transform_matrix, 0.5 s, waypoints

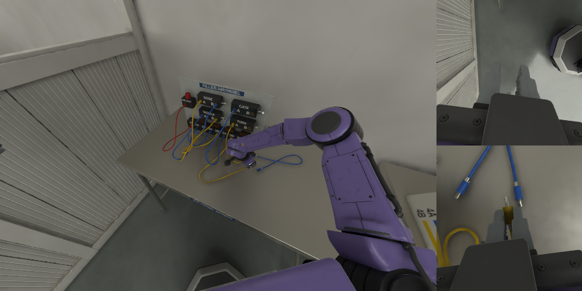R 556 -282 68, 13 -53 -84, -97 -23 0, 13. L 535 566 382, 19 -19 -96, -71 -71 0, 25. Base. Head -11 46. Camera 130 -15 692, 68 -13 -72, -19 -98 0
right matrix: 0.189 -0.974 0.126 0.556 -0.816 -0.227 -0.532 -0.282 0.547 -0.002 -0.837 0.068; gripper: 0.013
left matrix: 0.679 -0.708 0.194 0.535 -0.681 -0.706 -0.195 0.566 0.275 0.000 -0.961 0.382; gripper: 0.025
base: 0.000 0.000 0.000
head: -0.194 0.801

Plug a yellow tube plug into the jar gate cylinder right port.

right matrix: 0.602 -0.705 0.375 0.610 -0.597 -0.710 -0.374 -0.247 0.530 0.001 -0.848 0.287; gripper: 0.000
head: -0.193 0.801
